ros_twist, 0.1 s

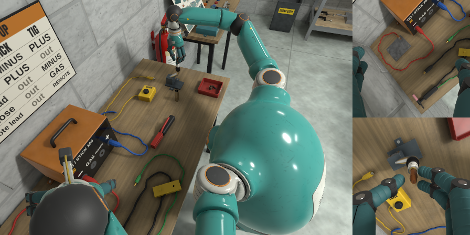R 545 -314 184, 0 0 -100, -98 22 0, 18, tips 0 -18 145, 12 17 146, -12 16 146. L 298 446 423, 60 -10 -80, -55 -77 -31, 126, tips 0 75 145, 12 -74 147, -12 -74 147. Base. Camera 31 453 840, 36 -52 -78, -84 -54 -3

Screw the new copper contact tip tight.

right_twist: {linear: {x: -0.009, y: 0.000, z: -0.004}, angular: {x: 0.00, y: 0.01, z: 2.22}}
right_gripper: {position: 0.017}
right_thumb: {thumb_x: 0.000, thumb_y: 0.000, thumb_z: 0.000}
right_index: {index_x: 0.000, index_y: 0.000, index_z: 0.000}
right_middle: {middle_x: 0.000, middle_y: 0.000, middle_z: 0.000}
left_twist: {linear: {x: 0.000, y: 0.000, z: 0.000}, angular: {x: 0.00, y: 0.00, z: 0.00}}
left_gripper: {position: 0.126}
left_thumb: {thumb_x: 0.000, thumb_y: 0.000, thumb_z: 0.000}
left_index: {index_x: 0.000, index_y: 0.000, index_z: 0.000}
left_middle: {middle_x: 0.000, middle_y: 0.000, middle_z: 0.000}
cmd_vel: {linear: {x: 0.000, y: 0.000}, angular: {z: 0.00}}
